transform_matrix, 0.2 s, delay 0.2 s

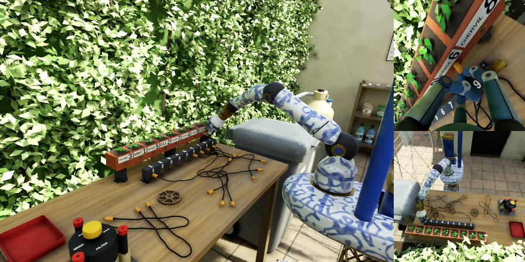R 784 -146 113, 64 5 -77, -76 -6 -64, 22, tips 0 29 102, 7 11 145, -10 10 146. Base. Camera -19 1038 602, 56 -76 -32, -79 -61 4
matrix: 0.082 -0.765 0.639 0.784 -0.997 -0.064 0.050 -0.146 0.002 -0.641 -0.767 0.113; gripper: 0.022; thumb: 0.000 0.029 0.102; index: 0.007 0.011 0.145; middle: -0.010 0.010 0.146
base: 0.000 0.000 0.000

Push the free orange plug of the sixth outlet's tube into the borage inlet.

matrix: 0.081 -0.757 0.649 0.802 -0.997 -0.065 0.048 -0.145 0.006 -0.650 -0.760 0.119; gripper: 0.015; index: -0.006 0.000 0.137; middle: 0.006 0.000 0.137
